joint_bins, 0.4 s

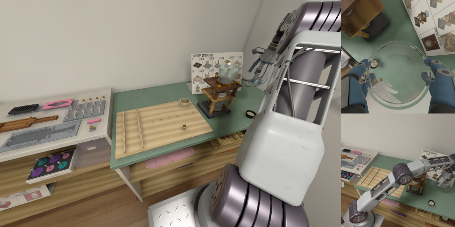R joints 50 48 50 7 81 -14, 791 -538 1011, 11 7 -99, 79 -61 5, 121, tips 19 -70 147, 18 67 147, -18 63 147, -18 -64 147. Torso joints 336. Head -18 43. Camera 315 164 1313, 70 -23 -68, -31 -95 0

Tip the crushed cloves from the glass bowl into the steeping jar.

146 152 131 182 128 101 215 128 128 128 128 128 128 128 128 128 128 128 128 128 128 128
